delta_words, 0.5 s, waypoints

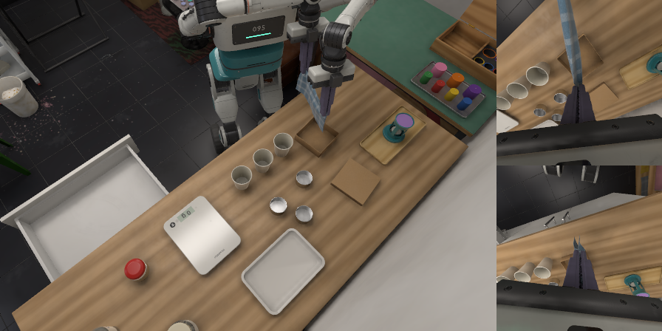R 212 837 803, 8 97 -25, 96 -1 27, 2. L 265 836 619, 8 97 -25, 96 -1 28, 2. Base. Camera 1932, 1 90 45, 100 -1 0

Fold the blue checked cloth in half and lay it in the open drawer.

R right 1 up 1 tipaway 0 close 1 L right 1 tipaway 0 close 2 B474504322
